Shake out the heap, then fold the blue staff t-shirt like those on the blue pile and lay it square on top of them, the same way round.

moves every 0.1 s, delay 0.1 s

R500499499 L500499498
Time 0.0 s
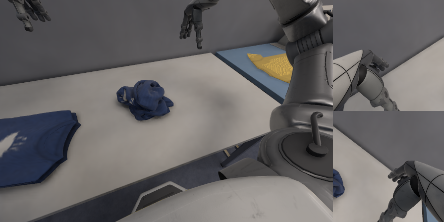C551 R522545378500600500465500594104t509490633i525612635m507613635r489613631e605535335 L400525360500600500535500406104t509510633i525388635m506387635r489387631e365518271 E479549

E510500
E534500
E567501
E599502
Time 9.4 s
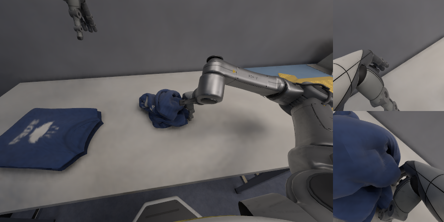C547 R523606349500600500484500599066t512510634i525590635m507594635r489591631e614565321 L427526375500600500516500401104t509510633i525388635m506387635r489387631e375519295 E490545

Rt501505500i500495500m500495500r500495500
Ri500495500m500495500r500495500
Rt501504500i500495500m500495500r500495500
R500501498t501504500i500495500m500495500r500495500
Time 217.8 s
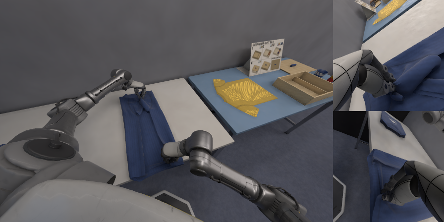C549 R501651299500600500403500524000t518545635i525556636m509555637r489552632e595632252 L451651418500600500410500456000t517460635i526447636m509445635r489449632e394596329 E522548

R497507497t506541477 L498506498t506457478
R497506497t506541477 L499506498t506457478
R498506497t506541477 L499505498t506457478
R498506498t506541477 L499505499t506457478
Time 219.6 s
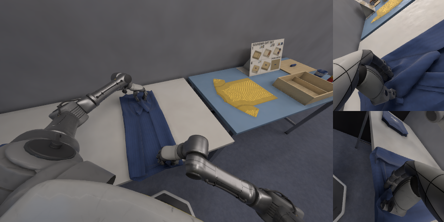C549 R499657298500600500403500524037t514524634i525577636m507576636r489579632e593635249 L449656418500600500410500456039t514477634i526423636m507421636r489421632e395598328 E522548

Rt500502500i500499500 L500498498m500501500
Rt500502500
hold
L501498499
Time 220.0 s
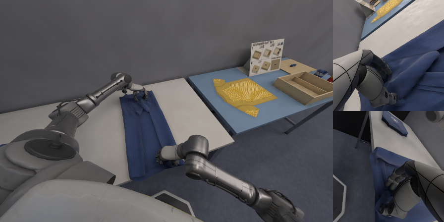C549 R499657298500600500403500524044t514521634i525581635m507581635r489582631e593635250 L449656418500600500410500456045t514480634i525419635m506419635r489419631e395598328 E522548

R500499499
R500498499
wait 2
R501499499 L500497499
R500494498 L499493499
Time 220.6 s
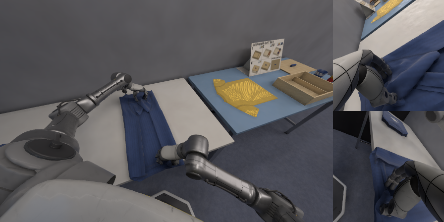C549 R499656298500600500403500524044t514521634i525581635m507581635r489582631e593634250 L449656418500600500410500456045t514480634i525419635m506419635r489419631e395598328 E522548

R499488496 L498487499
R498485495 L497484499
R498484496 L497483499
R499483496e496498507 L497482499
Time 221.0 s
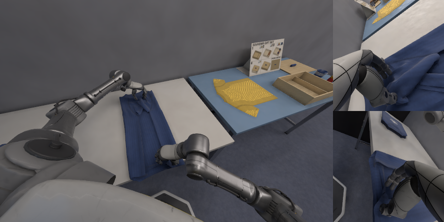C549 R498652297500600500403500524044t514521634i525581635m507581635r489582631e593634251 L448651418500600500410500456045t514480634i525419635m506419635r489419631e394596328 E522548

R499483496 L497482499
R507482504500504500500 L494481495500498500500
R520479515500510500500 L490478491500495500500
R528477522499513500500 L487477488500493499500
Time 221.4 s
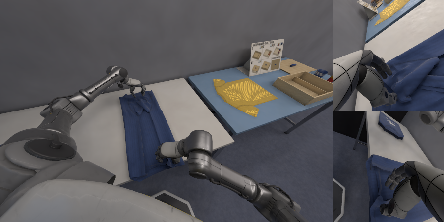C549 R499646297500600500403500526044t514521634i525581635m507581635r489582631e592633254 L447645417500600500411500455045t514480634i525419635m506419635r489419631e391593327 E522548

R530476524500514500500 L486477487500493499500
R530476524500514500500 L486477487500493500500
R529476524500514500500 L486476488500493500500
R529477524500514499500e508490508 L486477488500493500500
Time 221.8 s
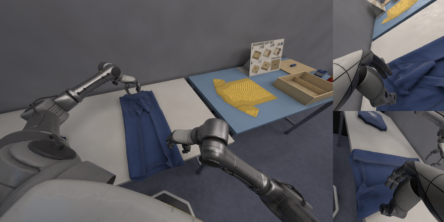C549 R513635309499600500412500547044t514521634i525581635m507581635r489582631e598629256 L440634412500600501417500445045t514480634i525419635m506419635r489419631e382589322 E522548

R530477524500514499500e507490508 L485477488500493500500
R530477523500515499500e509489509 L485477488500493500500
R529476523501514500500 L486477488499493500500
R521483516501510500500 L491483491499495500500
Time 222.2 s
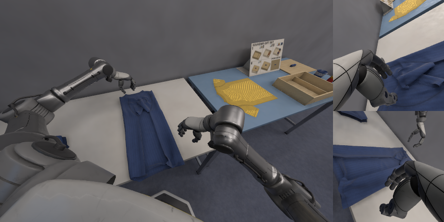C549 R525625319500600499423500564044t514521634i525581635m507581635r489582631e602624259 L433625408500600501423501436045t514480634i525419635m506419635r489419631e374583316 E522548

R509492507 L496492495
R502499501500501499500 L500498498
R500500499
hold
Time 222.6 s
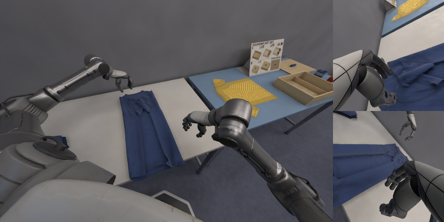C549 R529622323500600500428500569044t514521634i525581635m507581635r489582631e604622261 L432622407500600500425500434045t514480634i525419635m506419635r489419631e371580314 E522548

hold
hold
R501499498
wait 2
R500500498
B499499504
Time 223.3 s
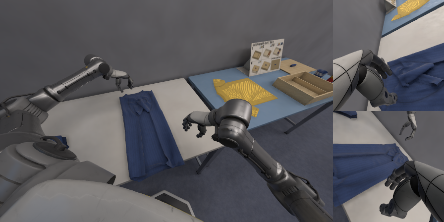C549 R529622322500600500428500569044t514521634i525581635m507581635r489582631e604622261 L432622407500600500425500434045t514480634i525419635m506419635r489419631e371580314 E522548

B496495513
B492490526
R501498497 B489486539
B486482551
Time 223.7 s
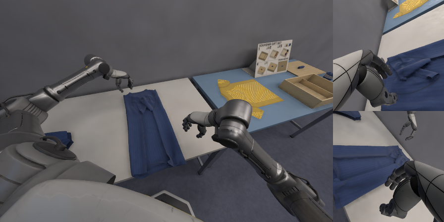C550 R529622322500600499428500569044t514521634i525581635m507581635r489582631e604622259 L432622406500600500425500434045t514480634i525419635m506419635r489419631e372580316 E522548

B484478560
B482475568
B481472574
B480471578
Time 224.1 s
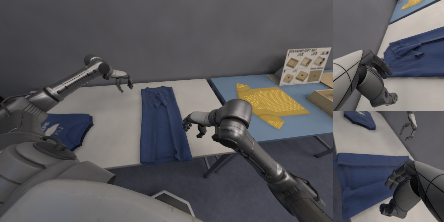C549 R529622322500600500428500569044t514521634i525581635m507581635r489582631e604622259 L432622406500600500425500434045t514480634i525419635m506419635r489419631e373580319 E522548

B479471579
B479471578
B480472575
B482475569
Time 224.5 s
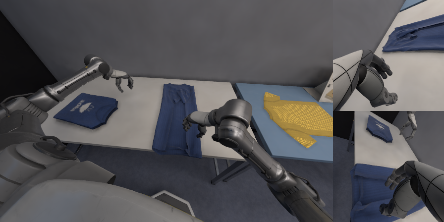C549 R529622322500600500428500569044t514521634i525581635m507581635r489582631e605622260 L432622407500600500425500434045t514480634i525419635m506419635r489419631e373580319 E522548

B484478561
B486481552
B489485541
B492489529
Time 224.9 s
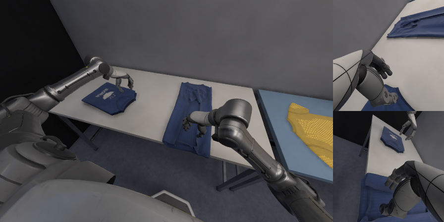C549 R529622323500600500428500569044t514521634i525581635m507581635r489582631e604622261 L432622407500600500425500434045t514480634i525419635m506419635r489419631e372580317 E522548

B495494516
hold
hold
hold
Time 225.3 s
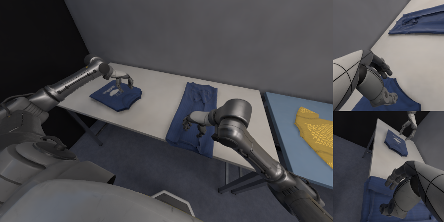C549 R529622323500600500428500569044t514521634i525581635m507581635r489582631e604622261 L432622407500600500425500434045t514480634i525419635m506419635r489419631e371580314 E522548

hold
hold
hold
hold
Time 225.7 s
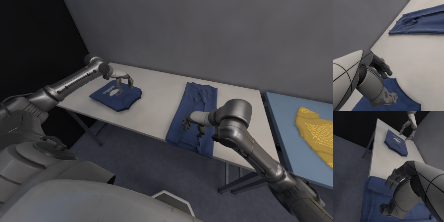C549 R529622322500600500428500569044t514521634i525581635m507581635r489582631e604622261 L432622407500600500425500434045t514480634i525419635m506419635r489419631e371580314 E522548

hold
E491500
E469498
E440495
E421493
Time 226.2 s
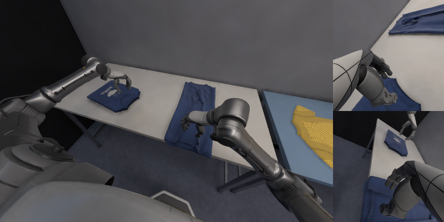C549 R528622323500600500426500568044t514521634i525581635m507581635r489582631e603622263 L429622405500600500426500433045t514480634i525419635m506419635r489419631e370580312 E521548

E422493
E445495
hold
hold
